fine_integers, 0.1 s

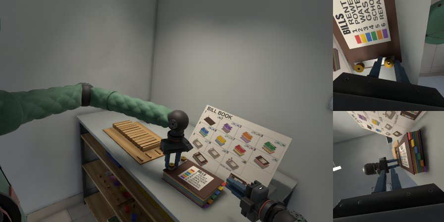R 731 -202 136, 20 98 -7, 0 -7 -100, 14. L 713 59 67, 0 0 -100, -93 36 0, 34. Base. Camera 139 -436 605, 67 65 -36, 72 -68 10
73103,-20155,13641,-16370,1555,-1612,1410,71283,5929,6714,-17724,25929,54,3427,0,0,0

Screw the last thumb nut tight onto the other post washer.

73090,-20167,13652,-16374,1553,-1615,1410,71245,5886,7601,-17732,25917,63,3427,1,0,-3
